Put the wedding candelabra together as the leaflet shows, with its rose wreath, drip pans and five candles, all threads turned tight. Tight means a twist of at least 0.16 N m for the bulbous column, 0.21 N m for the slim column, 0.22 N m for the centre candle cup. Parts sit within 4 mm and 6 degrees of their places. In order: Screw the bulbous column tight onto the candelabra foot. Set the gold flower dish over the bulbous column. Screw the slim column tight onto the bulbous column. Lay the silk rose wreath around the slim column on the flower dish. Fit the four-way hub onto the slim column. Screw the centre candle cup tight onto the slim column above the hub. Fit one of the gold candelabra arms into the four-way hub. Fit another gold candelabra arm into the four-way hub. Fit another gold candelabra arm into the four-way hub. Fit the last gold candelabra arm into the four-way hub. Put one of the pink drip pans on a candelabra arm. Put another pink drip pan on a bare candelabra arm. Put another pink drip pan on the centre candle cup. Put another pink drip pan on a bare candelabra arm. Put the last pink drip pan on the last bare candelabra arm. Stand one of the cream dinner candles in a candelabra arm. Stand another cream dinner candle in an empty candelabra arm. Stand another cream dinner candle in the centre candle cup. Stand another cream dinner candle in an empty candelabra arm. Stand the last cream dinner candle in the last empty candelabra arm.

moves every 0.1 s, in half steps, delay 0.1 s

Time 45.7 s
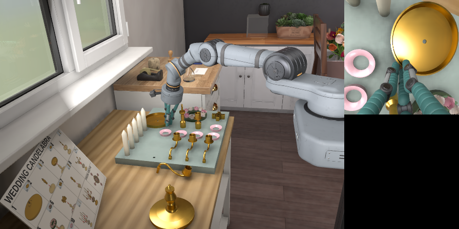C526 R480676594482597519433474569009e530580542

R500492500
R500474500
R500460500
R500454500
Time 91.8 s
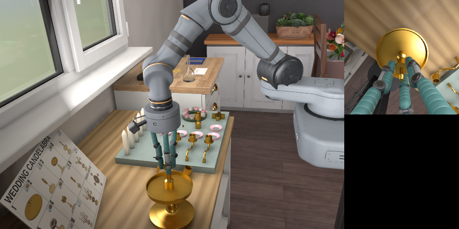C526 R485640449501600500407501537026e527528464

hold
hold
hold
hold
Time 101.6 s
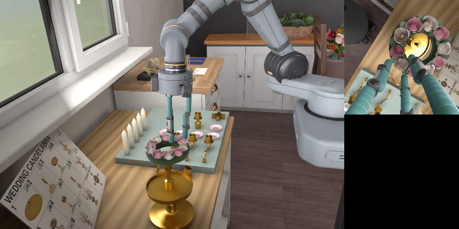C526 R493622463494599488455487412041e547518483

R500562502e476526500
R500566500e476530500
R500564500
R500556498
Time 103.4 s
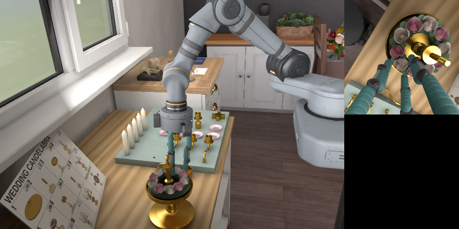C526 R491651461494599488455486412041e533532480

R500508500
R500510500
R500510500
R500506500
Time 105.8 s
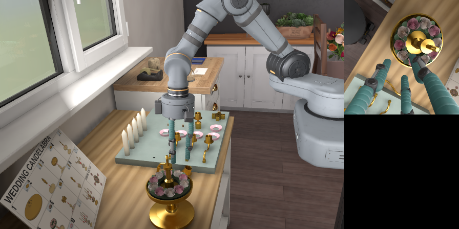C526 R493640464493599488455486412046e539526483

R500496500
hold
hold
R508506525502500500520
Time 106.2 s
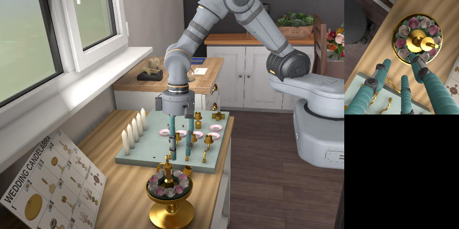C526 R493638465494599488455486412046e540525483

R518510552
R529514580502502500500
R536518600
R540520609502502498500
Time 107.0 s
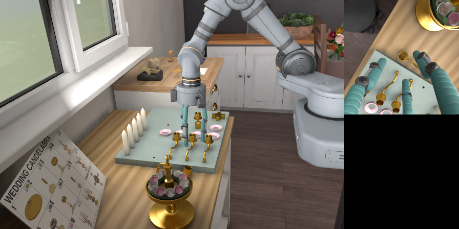C526 R506645500495599491454489412066e546525503

R540520611504502499500
R540520611504502499500
R540522613504502497500
R540522613504500497500
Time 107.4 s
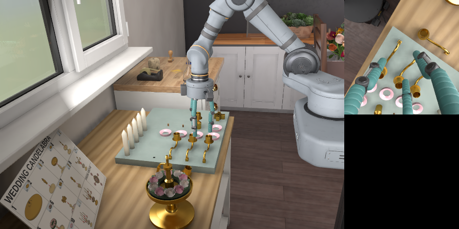C526 R515649524496600493453491412066e551528518

R538522611506502499500
R538520611506502499500e530530562
R540520611
R540522613504500499500
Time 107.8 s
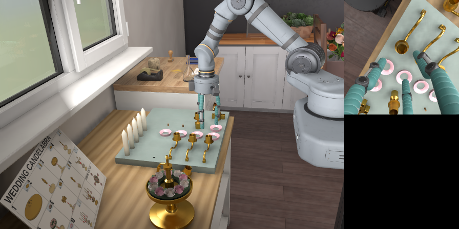C526 R524654549497600495452494413066e556534532

R538522613506502499500
R538522611
R540522611504502499500
R540522613506502499500
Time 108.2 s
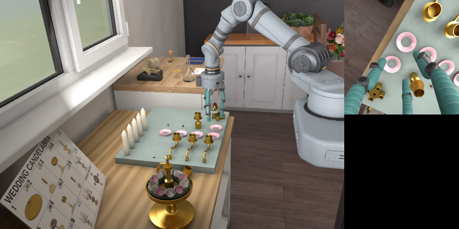C526 R533659574498600497451496413066e562543547

R538522611
R532520600504500499500
R528522585504500499500
R515526554
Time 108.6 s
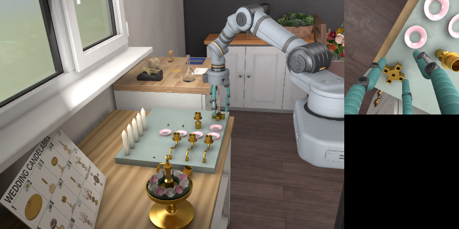C526 R542664598499600498450498413066e567554559

R506528523504500499500
R499518506
hold
R498500500
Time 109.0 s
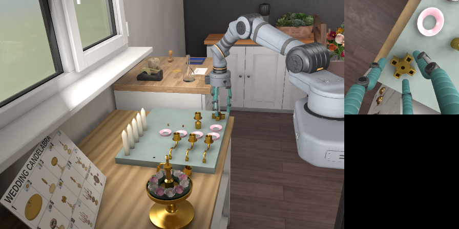C526 R545669605500600500450500413066e568562563

hold
R498502500
R498516500
R498530500
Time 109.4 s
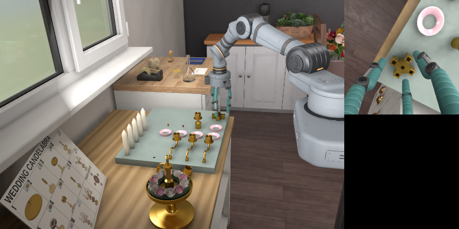C526 R544670605500600500450500413066e568562563

R500534500
R500530500
R500516500
R500504500
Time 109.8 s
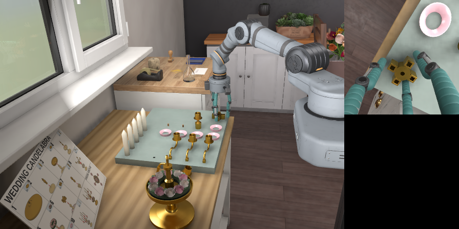C526 R544676605500600500450500413066e567567564

hold
hold
R500500500500502500473
hold
hold
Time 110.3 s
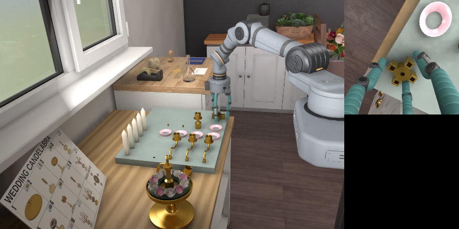C526 R544676605500600500450500414066e567567564

hold
hold
hold
hold
hold
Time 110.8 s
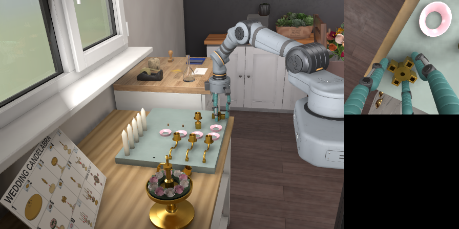C526 R544676605500600500450500414054e567567564

hold
hold
R500486500
R500462500
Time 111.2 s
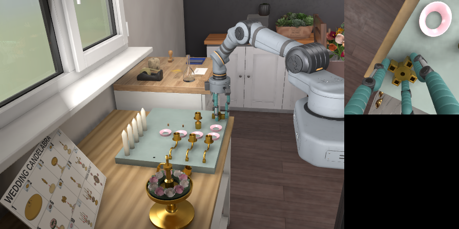C526 R544676605500600500450500414051e567567564

R493446479
R480446436500502498500
R465454404500506498500e479426447
R460460391500508498500
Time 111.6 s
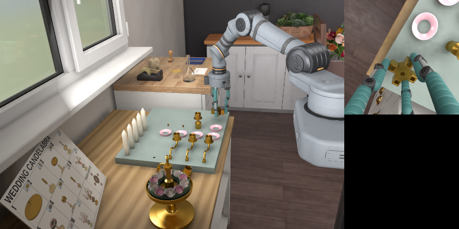C526 R542667599499600501449501414051e567556559

R462464387498506498500
R460466387496506499500
R460466385498508498500
R458466385498508498500
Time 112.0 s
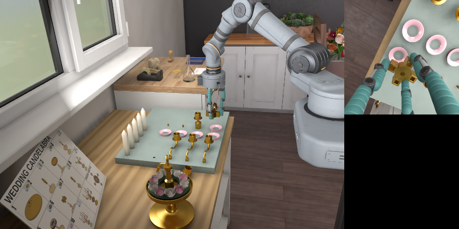C526 R533659575500600501445501417051e561541545

R458466387498506500500
R460466387498506500500
R460466387498506498500
R458466387498506498500
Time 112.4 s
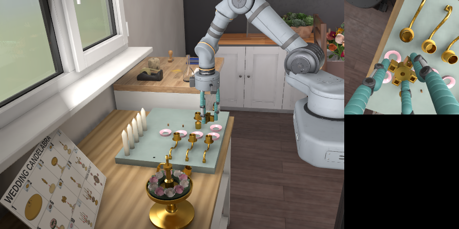C526 R524651550499600501440501420051e555531529

R458466387498506498500e489476431
R460466387498506500500e489480433
R460466389498506500500
R458466387498506500500
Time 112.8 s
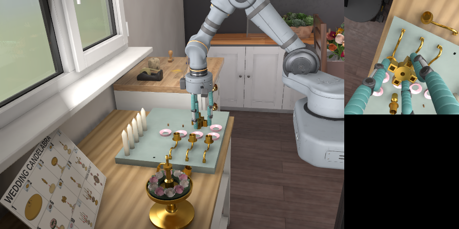C526 R515643525500600501436501423051e552525513

R458466387500506500500
R458466387500508500500
R460466387500508500500
R458466387498506500500
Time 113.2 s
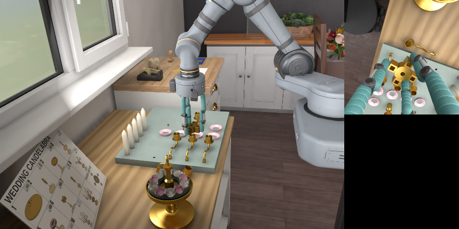C526 R505636500500600501432501426051e548521498

R458466387498506500500
R458466389500506500500
R458466389500506500500
R458466387500506500500
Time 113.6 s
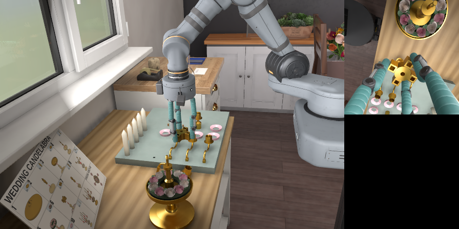C526 R496628476500600501429501430051e543520484

R461468393500506500500
R465474404
R473490429498504502500
R486510460
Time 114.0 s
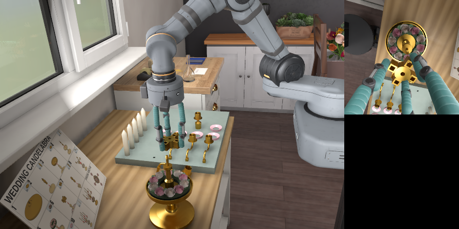C526 R488621452501600501426501433051e537522470

R494518485
hold
R500502500
hold
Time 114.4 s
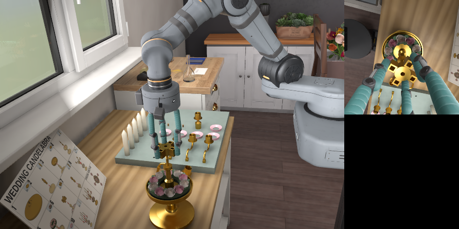C526 R485624447500600500425500434051e535524466

hold
hold
R500504502
R502506500498502502500
R502508500
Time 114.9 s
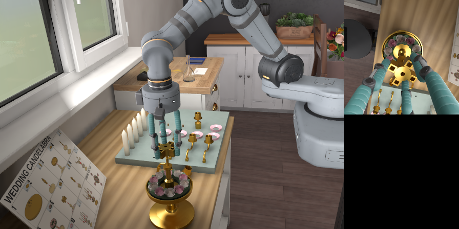C526 R485624447500600500425500434051e535524466

R500508502
R500510502
R500510500
R500510500e499510504
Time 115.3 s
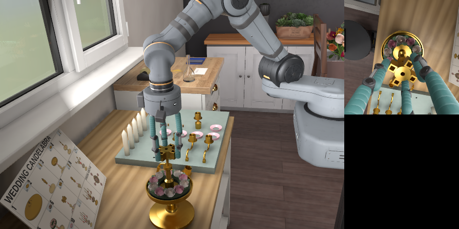C526 R486626447499600500424499435051e535524467

R500510500
R500510500
R500510500
R500510500
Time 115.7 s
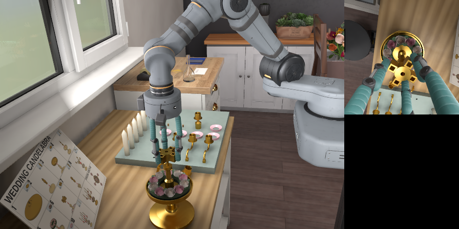C526 R486629447499600499424499435051e534526467

R500510500
R500510500
R500512500
R500512500
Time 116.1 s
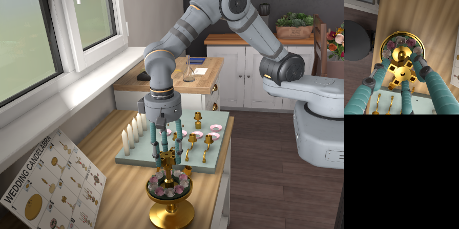C526 R486631447499600499424499435051e533527467

R500510500
R500510500
R500510500
R500510500
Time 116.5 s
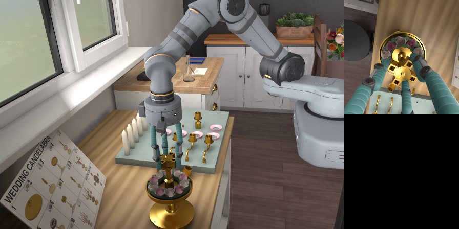C526 R486634447499600499424499435051e532528466

R500508500
hold
R500500500
hold
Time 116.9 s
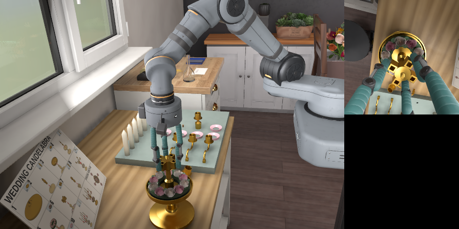C526 R485635447499600500424499435051e532529466

hold
hold
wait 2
R500500500500500500511
hold
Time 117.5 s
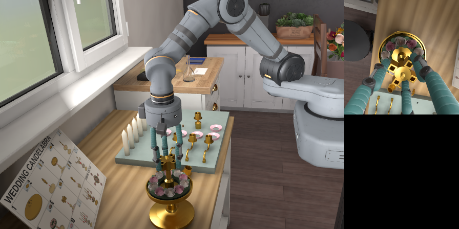C526 R485635447499600500424499435052e532529466

hold
hold
R502490500
R502470500
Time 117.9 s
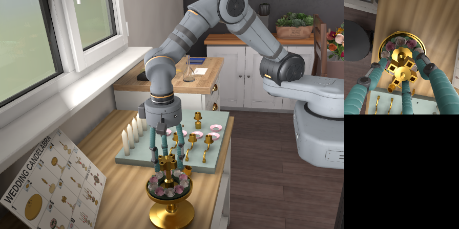C526 R485635447499600500424499435062e532529466

R501448506500498500500
R503432518500492500500
R509444543500480500500
R517482580500464500500
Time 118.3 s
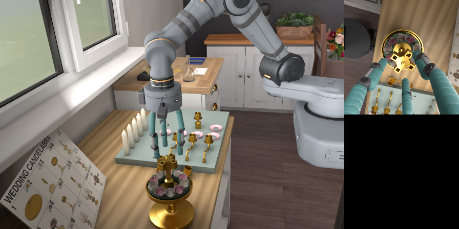C526 R486623449498600499427498431062e536524469

R523514608500454500500
R524526616500450500500
R526526611502448498500
R526526611502448498500
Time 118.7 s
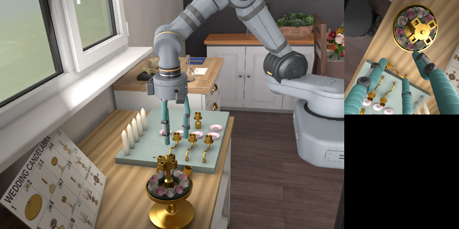C526 R491625473498600499455498411062e542521481

R526526611500450500500
R524526614500450500500
R524524614502448500500
R524524612502448500500
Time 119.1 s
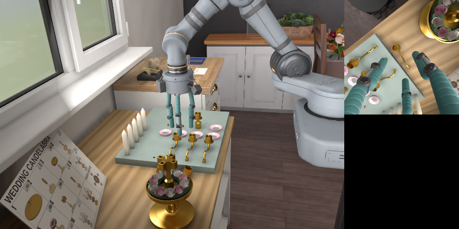C526 R497631497499600499493499400062e545522495

R526526611500448500500
R524526614500448500500
R524526614502450500500
R524526612502448502500
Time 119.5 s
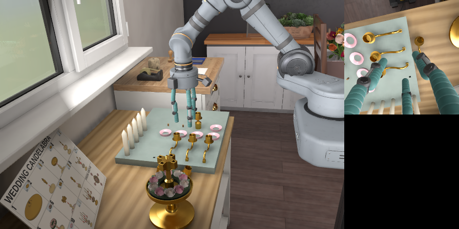C526 R502637522500600499532499405062e547525509

R524526612500448502500
R524526614502448500500
R524526614502448500500
R522526612502448502500
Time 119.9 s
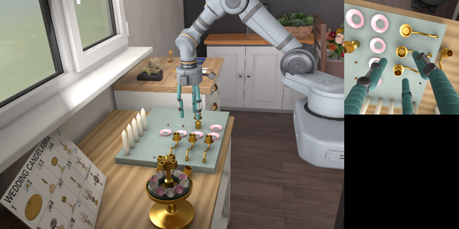C526 R508643547500600499566499425062e548531524

R524526614502450502500
R524524614502450502500
R523524606500452502500
R519526594500456500500
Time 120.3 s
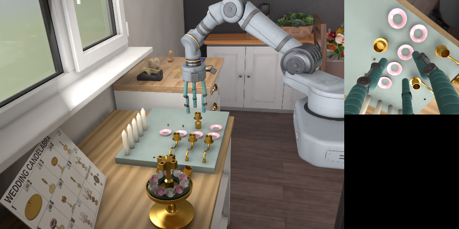C526 R514648572500600499589499455062e551541538

R513528571502466500500
R506530538504482501500
R500524514504494501500
R500512502
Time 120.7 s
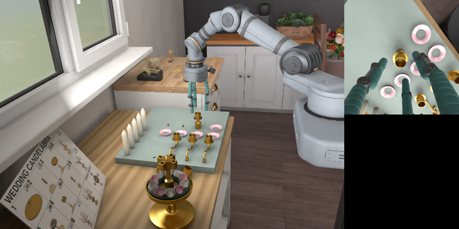C526 R517654584501600499597499474062e551551548

hold
hold
R498516500500498500481
R496534501
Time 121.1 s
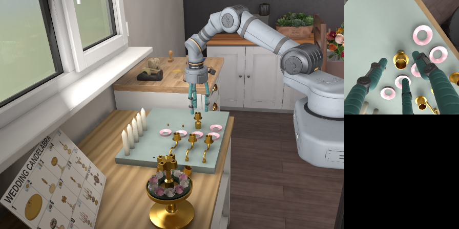C526 R517656585500600500597500474062e551551548

R496538501e499530506
R498530502500500502500
R502516500
hold
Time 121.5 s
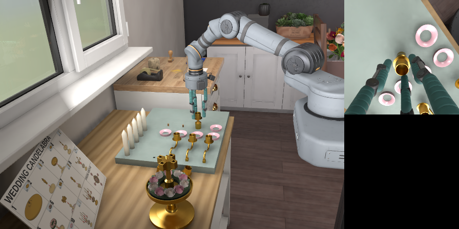C526 R516663585500600500597500475043e551557549

hold
hold
R500500502500500500471
hold
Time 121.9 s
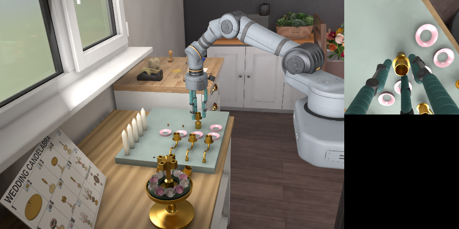C526 R516663585500600500597500475043e551557549

hold
hold
hold
hold
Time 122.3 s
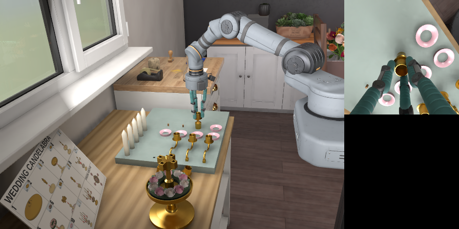C526 R516663585500600500597500475028e551557549

R500498498
R499478496
R498458488500498500500
R491452455500490500500
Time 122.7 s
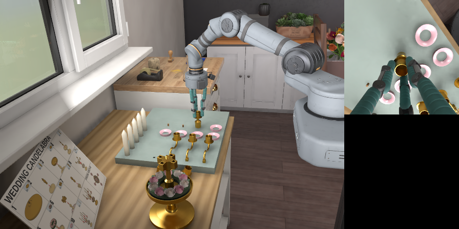C526 R516660584500600500597500475027e551556549

R484456422500484500500
R478458398500478498500
R476458388498476498500
R476458384498474498500
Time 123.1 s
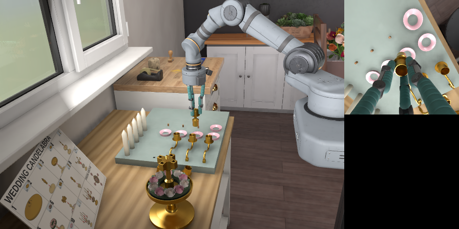C526 R512650566499600501599501489027e551543539

R476456384498474498500
R476456386498474498500
R476458386498474498500
R474458385498474498500
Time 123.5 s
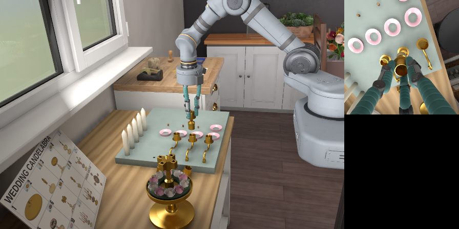C526 R506641542499600501600501508027e550532524

R474458385498476498500
R474458385498476498500
R474458387500474498500
R474458387500474500500
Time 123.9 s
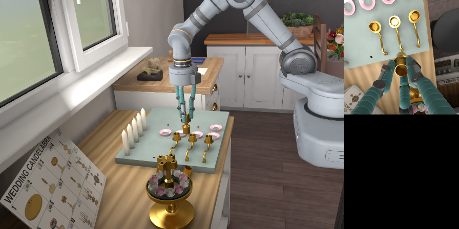C526 R500631516500600500596500527027e549525509

R476458386498474500500e497488444
R476458386498474498500e496494446
R474456387498474500500
R474458387500476500500
